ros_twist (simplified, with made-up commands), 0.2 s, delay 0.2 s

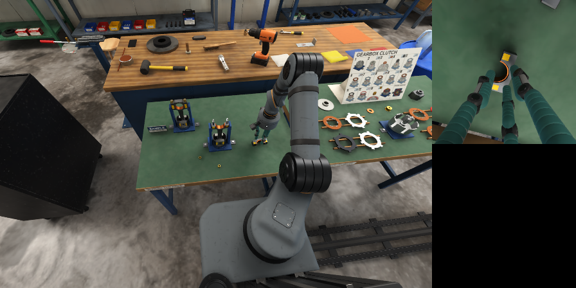R 547 -159 49, 1 0 -100, 42 91 0, 33. Camera 10 160 858, 55 -7 -83, -12 -99 0

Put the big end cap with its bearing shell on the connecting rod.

twist: {linear: {x: 0.021, y: 0.002, z: -0.015}, angular: {x: 0.02, y: -0.02, z: -0.03}}
gripper: {position: 0.036}
